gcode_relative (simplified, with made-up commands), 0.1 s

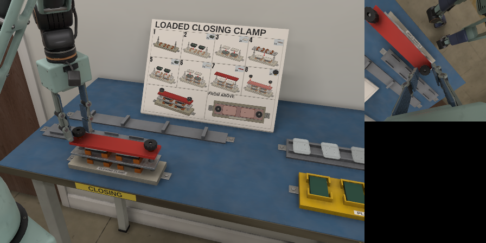R 336 146 105, 0 1 -100, -99 12 0, 41. Base. Camera -45 -455 549, 68 50 -54, 59 -81 0

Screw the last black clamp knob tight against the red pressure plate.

G91 G1 X0.0 Y0.0 Z0.0 A-0.2 B0.2 C12.5 S40.7
